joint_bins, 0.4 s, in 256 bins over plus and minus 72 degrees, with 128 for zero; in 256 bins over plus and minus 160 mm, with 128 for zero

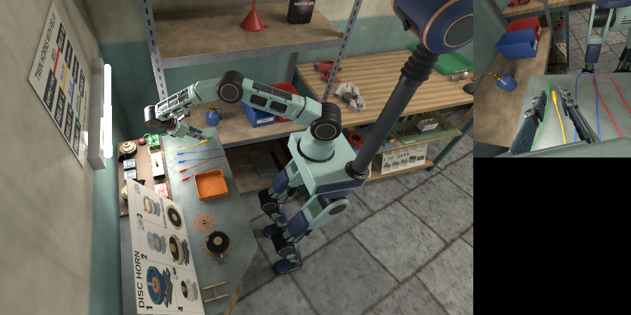R joints 25 71 10 54 -35 94 -29, 464 -298 64, -66 -24 -72, -34 94 0, 30. Torso joints 390. Base. Camera 532 658 1017, -17 -63 -76, -98 22 4

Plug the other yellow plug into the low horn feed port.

128 129 128 127 128 128 128 56 128 128 128 128
